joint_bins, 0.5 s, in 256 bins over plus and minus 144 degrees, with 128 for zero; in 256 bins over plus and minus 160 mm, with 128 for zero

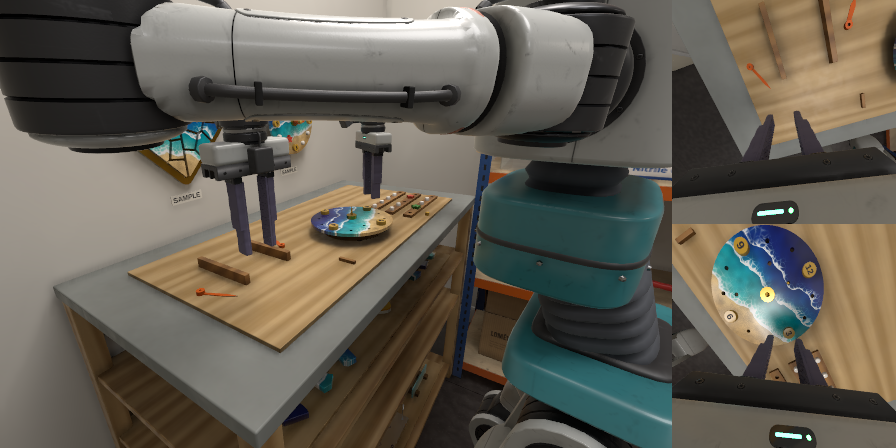R joints 90 34 -89 88 -90 91 -8, 513 -167 98, 1 0 -100, 88 -47 0, 39. L joints 93 62 -88 112 93 -94 -130, 420 284 121, 0 0 -100, -2 -100 0, 37. Torso joints 376. Base. Camera -15 566 334, 63 -69 -35, -75 -67 -2

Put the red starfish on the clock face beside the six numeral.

128 140 126 126 128 126 114 78 128 128 128 128 128 128 128 74 128 128 128 128
